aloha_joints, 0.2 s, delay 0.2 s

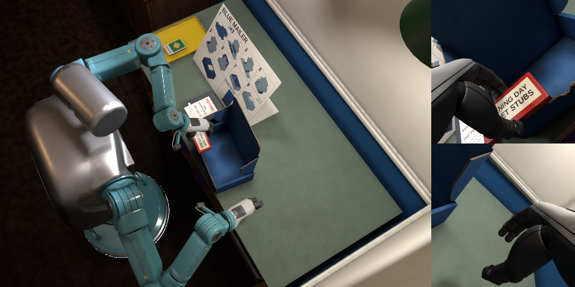R joints -8 55 44 137 60 -75 19, 439 -416 143, 27 1 -96, 96 1 27, 56, tips 15 12 125, 21 82 126, 4 82 126. L joints 106 0 -90 110 57 -97 101, 434 -85 120, 0 1 -100, -99 12 0, 50, tips 15 -14 125, 22 -79 126, 4 -79 125. Torso joints 203. Base. Camera 198 -603 1407, 20 33 -92, 87 -49 1
[1.854, 0.006, -1.564, 1.927, 0.997, -1.701, 1.760, 0.52, 0.015, -0.014, 0.125, 0.022, -0.079, 0.126, 0.004, -0.079, 0.125, -0.143, 0.958, 0.772, 2.387, 1.045, -1.317, 0.329, 0.58, 0.015, 0.012, 0.125, 0.021, 0.082, 0.126, 0.004, 0.082, 0.126, 0.203, 0.000, 0.000, 0.000]

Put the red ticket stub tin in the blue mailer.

[1.801, -0.210, -1.612, 1.523, 0.932, -1.550, 1.626, 0.37, 0.016, -0.030, 0.123, 0.021, -0.069, 0.124, 0.004, -0.072, 0.124, -0.144, 0.956, 0.770, 2.387, 1.044, -1.314, 0.328, 0.58, 0.015, 0.012, 0.125, 0.021, 0.082, 0.126, 0.004, 0.082, 0.126, 0.203, 0.000, 0.000, 0.000]
